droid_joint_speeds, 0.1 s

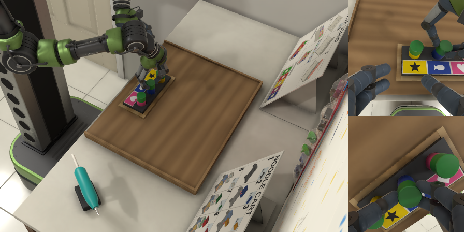R joints -35 2 101 13 -70 157, 434 52 83, -3 -7 -100, -54 -84 8, 20, tips 0 -16 142, 12 22 146, -12 20 146. L joints 0 -40 133 48 -66 60, 347 140 135, 64 -5 -77, -8 -100 0, 42, tips 0 30 146, 12 -29 147, -12 -29 147. Torso joints 697. Base. Camera 962 -787 1201, -28 54 -80, 87 50 3

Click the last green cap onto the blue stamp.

[0.03, -0.01, -0.10, 0.03, 0.09, -0.06, 0.96, 0.000, -0.134, 0.106, 0.000, 0.137, 0.080, 0.000, 0.134, 0.074, 0.00, 0.00, 0.00, 0.00, 0.00, 0.00, 0.67, 0.000, 0.000, 0.000, 0.000, 0.000, 0.000, 0.000, 0.000, 0.000, 0.000, 0.000, 0.000, 0.00]
